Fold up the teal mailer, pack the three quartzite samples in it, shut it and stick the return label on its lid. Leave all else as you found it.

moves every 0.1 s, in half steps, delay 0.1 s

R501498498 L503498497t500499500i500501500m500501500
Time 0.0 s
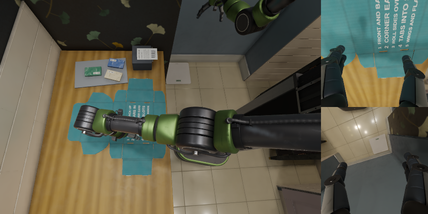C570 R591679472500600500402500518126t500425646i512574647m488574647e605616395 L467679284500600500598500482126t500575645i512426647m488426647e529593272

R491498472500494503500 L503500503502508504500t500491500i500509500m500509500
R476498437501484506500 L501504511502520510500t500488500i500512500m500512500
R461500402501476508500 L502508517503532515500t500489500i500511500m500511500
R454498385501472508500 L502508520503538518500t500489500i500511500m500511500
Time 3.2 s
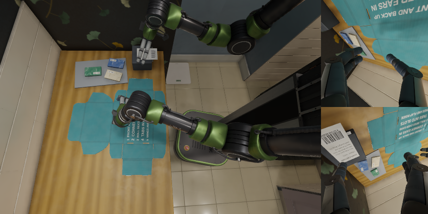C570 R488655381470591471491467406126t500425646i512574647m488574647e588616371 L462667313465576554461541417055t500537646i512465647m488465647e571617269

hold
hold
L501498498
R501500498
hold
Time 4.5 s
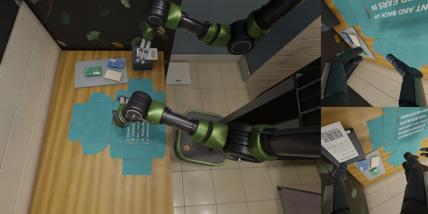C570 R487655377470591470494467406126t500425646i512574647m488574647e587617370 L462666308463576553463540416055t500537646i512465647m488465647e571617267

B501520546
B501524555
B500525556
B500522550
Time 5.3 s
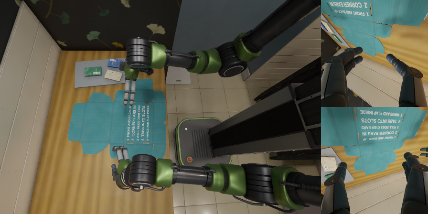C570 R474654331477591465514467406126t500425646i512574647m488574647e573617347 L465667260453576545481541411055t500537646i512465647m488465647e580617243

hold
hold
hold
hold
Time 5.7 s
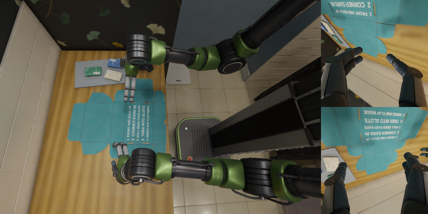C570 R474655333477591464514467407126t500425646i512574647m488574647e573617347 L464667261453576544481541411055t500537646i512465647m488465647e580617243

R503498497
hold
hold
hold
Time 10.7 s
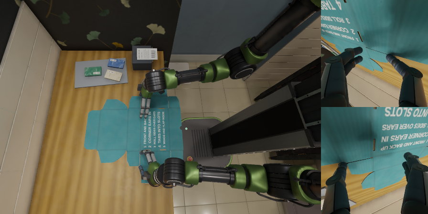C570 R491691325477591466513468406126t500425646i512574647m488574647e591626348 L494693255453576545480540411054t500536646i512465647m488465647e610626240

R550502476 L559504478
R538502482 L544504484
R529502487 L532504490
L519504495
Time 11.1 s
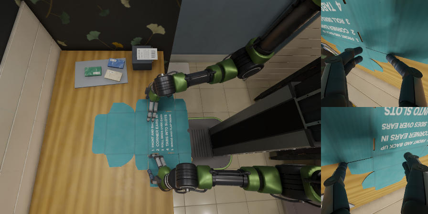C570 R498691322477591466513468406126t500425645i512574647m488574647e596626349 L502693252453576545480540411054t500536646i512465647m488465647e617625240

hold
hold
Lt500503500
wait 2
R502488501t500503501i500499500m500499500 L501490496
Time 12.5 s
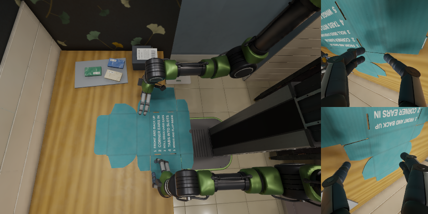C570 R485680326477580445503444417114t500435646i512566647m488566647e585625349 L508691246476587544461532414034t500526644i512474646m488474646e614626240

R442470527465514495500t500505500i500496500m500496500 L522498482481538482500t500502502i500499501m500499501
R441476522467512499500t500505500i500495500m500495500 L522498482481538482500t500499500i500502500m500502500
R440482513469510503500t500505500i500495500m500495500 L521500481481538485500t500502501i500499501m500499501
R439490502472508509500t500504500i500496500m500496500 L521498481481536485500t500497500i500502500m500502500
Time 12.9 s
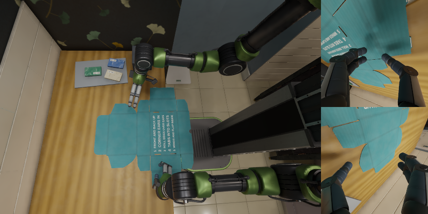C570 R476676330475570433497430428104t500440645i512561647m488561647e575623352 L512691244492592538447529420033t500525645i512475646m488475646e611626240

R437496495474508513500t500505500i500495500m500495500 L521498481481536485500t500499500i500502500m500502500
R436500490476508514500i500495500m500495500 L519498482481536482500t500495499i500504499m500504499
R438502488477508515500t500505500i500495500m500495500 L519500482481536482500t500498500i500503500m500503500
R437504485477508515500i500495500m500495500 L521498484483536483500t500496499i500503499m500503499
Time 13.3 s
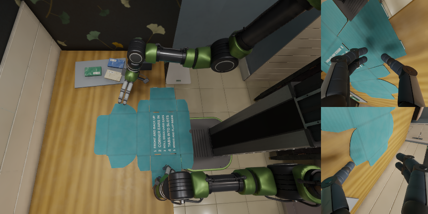C570 R465676329467557424499420440093t500445645i512555647m488555647e568621353 L515691240508596528434526430028t500522645i512477646m488477646e608626240

R437506485477508515500t500506500 L527498486483534486500t500490497i500508498m500508498
R437506485476508517500t500514500i500490500m500490500 L554500490488524490500t500498500i500501500m500501500
R440506485477508515500t500505500i500495500m500495500 L586504495t500495498i500505499m500505499
R441508483477508515500i500499500m500499500 L611506500t500506503i500497502m500497502
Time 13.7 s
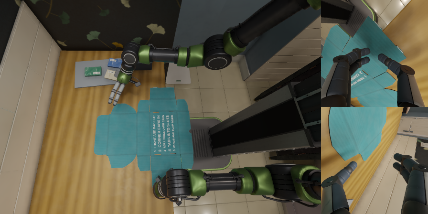C570 R452677325459541418504412453073t500456645i512547647m488547647e560617354 L523691238520597516424526440017t500517643i512482645m488482645e612626240

R442510479481508513500t500505500i500496500m500496500 L612506501t500506502
R449520471488506508500t500501500i500497500m500497500 L581512502
R455526463t500505500i500496500m500496500 L543518501
R470522470t500498500 L513520500i500499500m500499500
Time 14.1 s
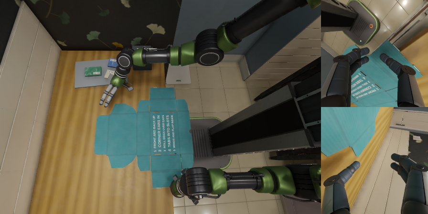C570 R443679321454531417508408461069t500458645i512544647m488544647e548611354 L538693238520597516424525440025t500522645i512480647m488480647e626624240

L503516500
L502512501
R503498500 L504510501
L504508501
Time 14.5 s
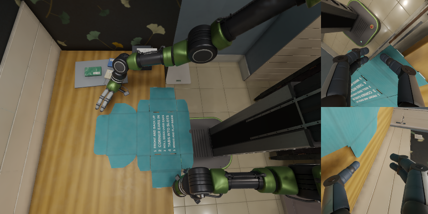C570 R440681319454531417508408461070t500456645i512543647m488543647e545609354 L538695238520597516424526440026t500522645i512479647m488479647e626624240

R503498497 L503506500
R499500476
R495502452t500501500
R495502434t500504500i500497500m500497500 Lt500501501
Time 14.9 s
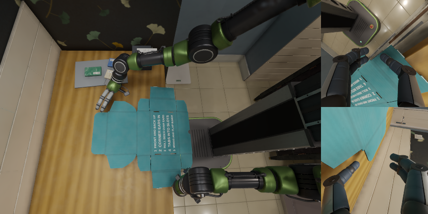C570 R440681317454531417508408461070t500456645i512543647m488543647e544608352 L538696238520597516424526440026t500522645i512479647m488479647e626624240

R496502432t500501500i500499500m500499500
R499502450i500499500m500499500 L502498501
L502494501
R502498491 L502486501
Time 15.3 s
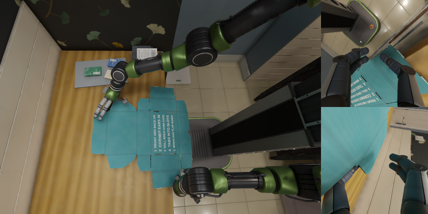C570 R440682307454531417508408461067t500458645i512542647m488542647e543607348 L538696238520597516424526440025t500521646i512479647m488479647e626624240

L494478501t500502501
L469474500t500501500
L439474499t500500499
L417480497
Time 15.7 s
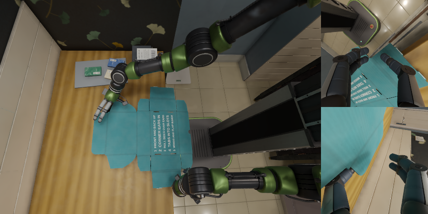C570 R440682306454531417508408461067t500457645i512542647m488542647e543607348 L534692238520597516424526440027t500523646i512479647m488479647e622625240

L409486498
L412498498
L422510498
L450518498
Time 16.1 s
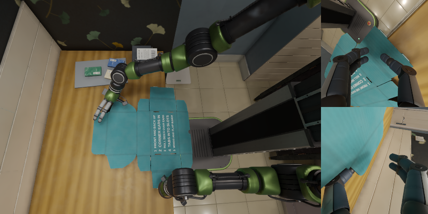C570 R439682306454531417508408461067t500457645i512542647m488542647e543607348 L520691238521597516424526440026t500522645i512479647m488479647e607626240

L476522498
L493522499
L500520500
L503520500t500501501
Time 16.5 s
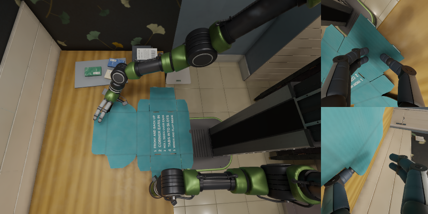C570 R439682306454531417508408461068t500457645i512542647m488542647e543607348 L515694238520597516424526440025t500521645i512479647m488479647e604626240

L504520501
L506520502t500504502
Lt500506503
Rt500501500 Lt500508504
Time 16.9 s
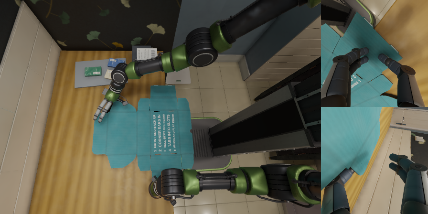C570 R440682306454531417508408461068t500457645i512542647m488542647e542607348 L514695237519597515424524440020t500516643i512479647m488479647e603626240

Lt500509504
Lt500510505
Lt500512505
R501480496496500502500t500498500i500502500m500502500 Lt500513505
R500446487489498507500 L509518505t500514505
R502416478484496507500t500495500i500504500m500504500 Lt500515505
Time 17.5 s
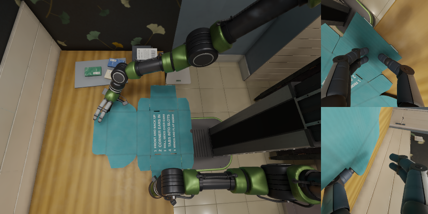C570 R440679305454529416509408463070t500455645i512543647m488543647e544608348 L515695237519597515424524440021t500517644i512479647m488479647e603626240

R507400475481496508500 Lt500516505
R513394474482496506500t500495500i500505500m500505500 Lt500517504
R519394477483496502500t500496500 Lt500517504
R525396479486494499500t500495500i500505500m500505500 Lt500518504
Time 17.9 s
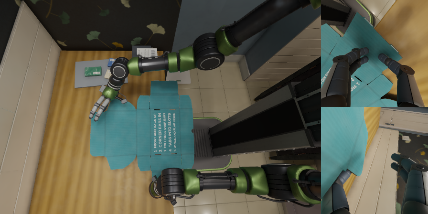C570 R442659301455518413513404474083t500448645i512548647m488548647e553613349 L515695237519597515424524440022t500518644i512479647m488479647e603626240

R531400484485494496500t500496500 Lt500519504
R536406488485494493500t500495500i500505500m500505500
R540412492486494491500 Lt500520505
R543418494486492489500t500496500i500505500m500505500 Lt500521505
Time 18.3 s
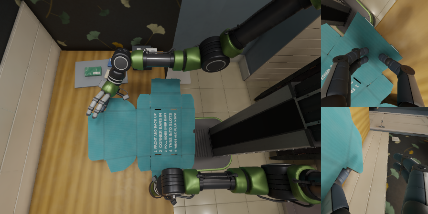C570 R448643299458513410510402481094t500442645i512553647m488553647e558617349 L515695237519597515424524440022t500518644i512479647m488479647e603626240

R545422495487492487500 Lt500522505
R552426499490490487500t500496500i500505500m500505500
R566430502490486487500 Lt500523505
R577432506492484488500t500495500i500505500m500505500 Lt500524505
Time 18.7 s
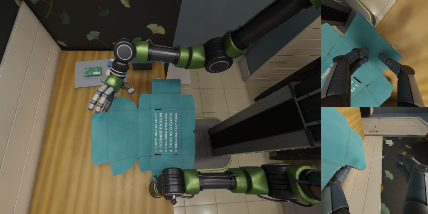C570 R458631299465510407503401488104t500437645i512558647m488558647e562618350 L515695237519597515424524440023t500519645i512479647m488479647e603626240

R583436508493482487500
R588440509493482489500t500495500i500505500m500505500 Lt500525504
R592452513496480492500t500498500 Lt500526504
R598464515497480495500t500497500i500505500m500505500
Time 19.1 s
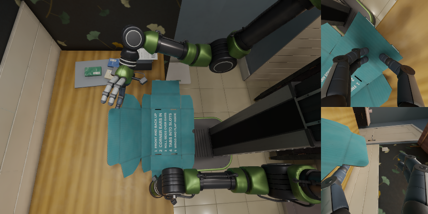C570 R471622301474509404499400491114t500431645i512563647m488563647e569621351 L515695237519597515424524440024t500520645i512479647m488479647e603626240

R603474516498478499500 Lt500526504
R604482518498478499500t500497500i500504500m500504500 Lt500527504
R604490518500480500500t500498500
R603504519501482498500t500497500i500504500m500504500 Lt500527504
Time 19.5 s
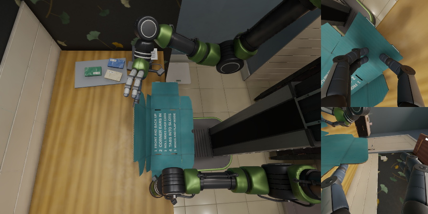C570 R491619305486509401499400491124t500427645i512568647m488568647e578624352 L515695238519597515424524440024t500520645i512479647m488479647e603626240

R600518519501482498500 Lt500528504
R600528519501482498500t500497501i500504500m500504500
R600534519501484498500
R582530513503486500500
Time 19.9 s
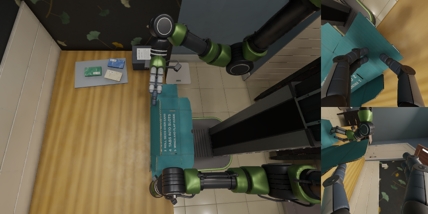C570 R507622309495510401500400490126t500423645i512573647m488573647e591626352 L515694238519597515424524440025t500521645i512479647m488479647e603626240

R549518506t500501500 Lt500529504
R520508501t500502500 Lt500529503
Rt500502500
Rt500502500
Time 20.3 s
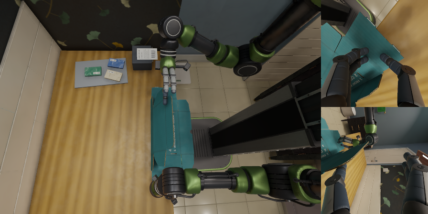C570 R514624310498511401500401489126t500425645i512573647m488573647e596626351 L515694238519597515424524440025t500521645i512479647m488479647e604626240

hold
Rt500501500 Lt500529503
Rt500501500
R494502495
R492502494
R492502494
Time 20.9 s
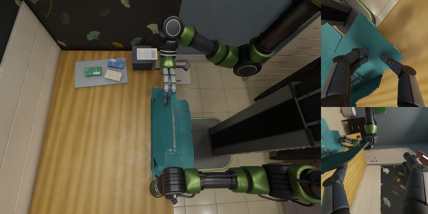C570 R513625310498511401500401489126t500427645i512573647m488573647e595626351 L516694238519597515424524440026t500522645i512479647m488479647e604626240

hold
hold
hold
R515532494501498498500t500498500i500501500m500501500
R533562494504496498500
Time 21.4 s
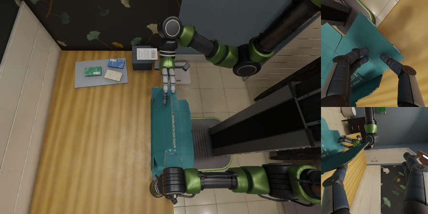C570 R513626310499511401500401489126t500427646i512573647m488573647e596626351 L515694238519597515424524440026t500522645i512479647m488479647e604626240

R548584492505494497500t500497500
R548588492507494495500
R529588490510498485500t500498499
R502584488514502473500 Lt500528504
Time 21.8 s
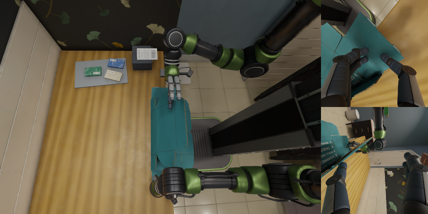C570 R521640309502514401498401486126t500425646i512574647m488574647e604626350 L516694238519597515424524440026t500522645i512479647m488479647e604626240

R474582487519506464500
R454580486520508460500
R439578484522510461500 Lt500527503
R429576483522510461500
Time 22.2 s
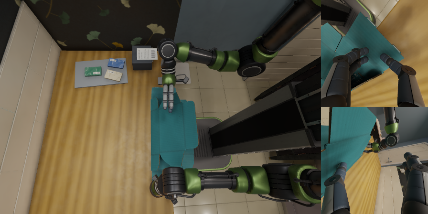C570 R514655307502525403473407475126t500425646i512574647m488574647e596626351 L516694238519597515424524440026t500522645i512479647m488479647e604626240

R424574482525510463500
R425574478526512465500
R431572470530512473500t500498499
R444568465532510480500
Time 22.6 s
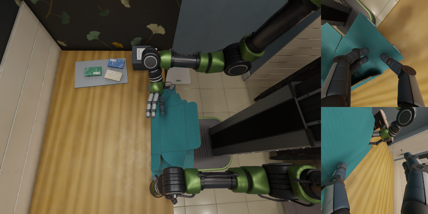C570 R502668303502539408454419464126t500425646i512574647m488574647e580624350 L515694238519597515424524440026t500522645i512479647m488479647e604626240

R463556473524506489500
R481544485
R495534493t500497499
R500530497t500495498
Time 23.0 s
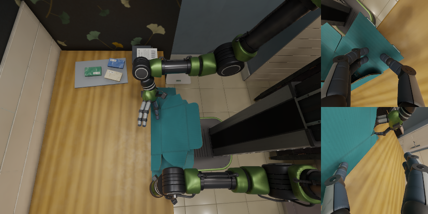C570 R499674301502547412451423458126t500429647i512574647m488574647e574622349 L515694238519597515424524440026t500522645i512479647m488479647e604626240

R503532497t500493497
R503534497500500500500t500490496
R504536495t500487495
R505536494t500483494
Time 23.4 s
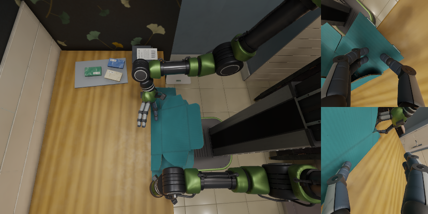C570 R498678301503548412451424457120t500437650i512574647m488574647e572622348 L515694238519597515424524440026t500522645i512479647m488479647e604626240

R507532495t500479492 Lt500527504
Rt500475489
Rt500471487
Rt500468485
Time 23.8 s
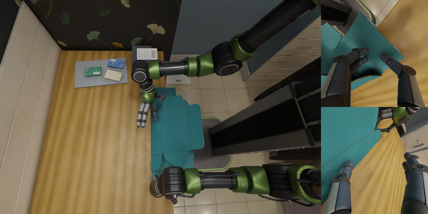C570 R498679301503548412451424457117t500440651i512574647m488574647e571622348 L515694238519597515424524440026t500522645i512479647m488479647e604626240

Rt500466483
Rt500464481
Rt500464481
Rt500464481
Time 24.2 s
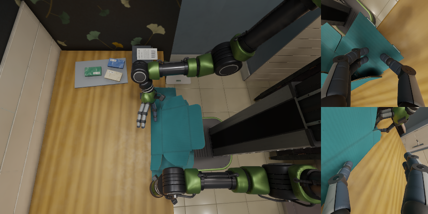C570 R498679301503548412451424457120t500437649i512574647m488574647e571622348 L515694238519597515424524440025t500521645i512479647m488479647e604626240

Rt500464481
Rt500464481
Rt500463480
Rt500463479
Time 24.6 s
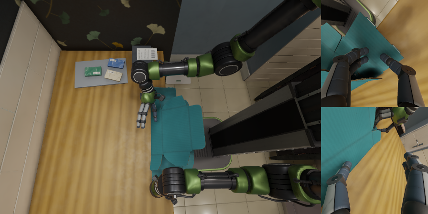C570 R498678301503547412451424458123t500434649i512574647m488574647e571622348 L515694238519597515424524440025t500521645i512479647m488479647e604626240

Rt500463479
Rt500463478
hold
Rt500463478
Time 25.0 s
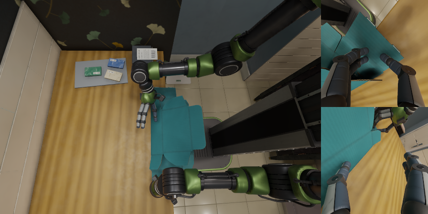C570 R498678300503547412451424458124t500433648i512574647m488574647e571622348 L515694238519597515424524440025t500521645i512479647m488479647e604626240

Rt500462478
hold
hold
hold
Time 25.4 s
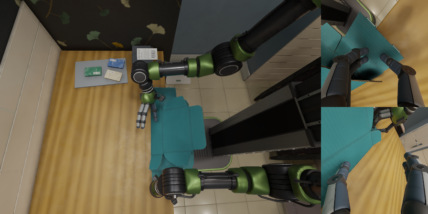C570 R498678300502547412451424458125t500432648i512574647m488574647e571622348 L515694238519597515424524440025t500521645i512479647m488479647e604626240

hold
hold
hold
hold
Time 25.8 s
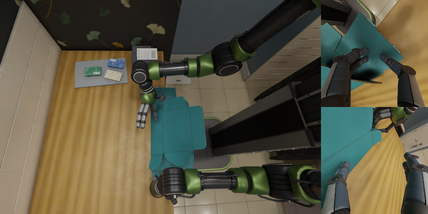C570 R498678300502547412451424458125t500432648i512574647m488574647e571622348 L515694238519597515424524440025t500521645i512479647m488479647e604626240

hold
hold
hold
Lt500528504
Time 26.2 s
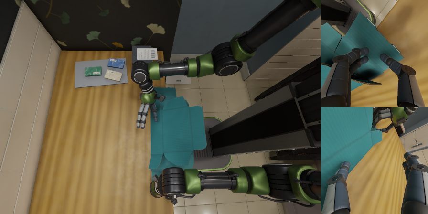C570 R498679300502547412451424458125t500432648i512574647m488574647e571622348 L515694238519597515424524440025t500521645i512479647m488479647e604626240

hold
hold
hold
R510520503
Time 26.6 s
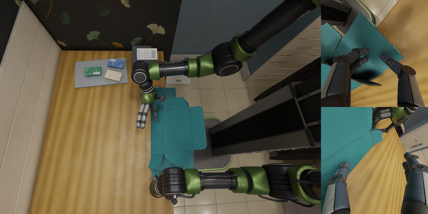C570 R498679300502547412451424459125t500432648i512574647m488574647e571622348 L515694238519597515424524440025t500521645i512479647m488479647e604626240

R500510503 Lt500528503
R487500503
R473490504
R462484505
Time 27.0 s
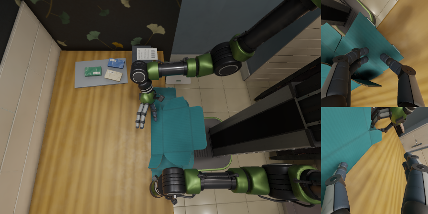C570 R495677300502547412451424458126t500415641i512574647m488574647e569621348 L515694238519597515424524440025t500521645i512479647m488479647e604626240

R450480514493492502500
R441478522485486503500t500487490
R433476541479482501500t500498498
R432474561478482498500t500508506
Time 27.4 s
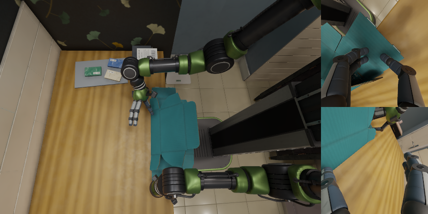C570 R487673304508541409453421461126t500399629i512574647m488574647e557616349 L515694238519597515424524440026t500522645i512479647m488479647e604626240

R443468585481488498500t500521514
R458464602487496500500t500521514
R477458610491500508500t500516509
R495456614491502518500t500509504
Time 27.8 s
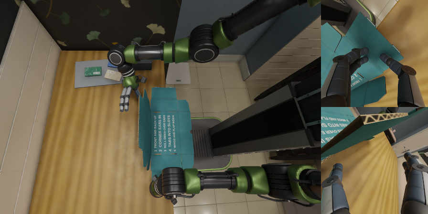C570 R479667320512532406455417466126t500421644i512574647m488574647e546609357 L515694238519597515424524440025t500521645i512479647m488479647e604626240

R520458609489500530500 L501514498
R546466599491498536500t500502501i500499500m500499500 L501506498
R577478567498496537500 L501496498
R600492535505496535500 L503490497t500524503
